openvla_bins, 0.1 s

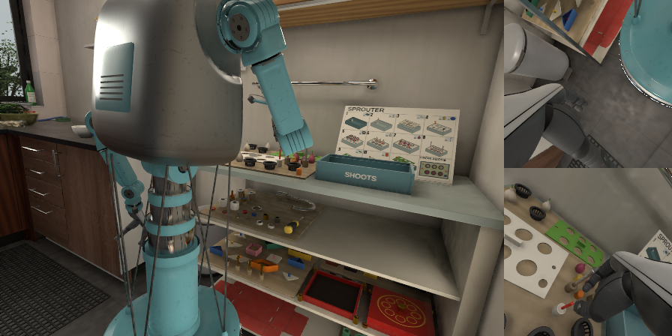R 114 -121 1060, -4 97 23, 67 -15 73, 9, tips 15 29 124, 15 64 125, 6 43 74. L -505 301 1090, -50 86 -12, -50 -40 -77, 96, tips 15 12 123, 21 -106 124, 4 -106 125. Base. Camera 1007, 4 -97 -23

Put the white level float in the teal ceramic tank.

128 138 129 128 129 129 9 128 128 128 128 128 128 128 128 128 128 128 128 128 128 128 255 128 128 128 128 128 128 128 128 128 128 128 128
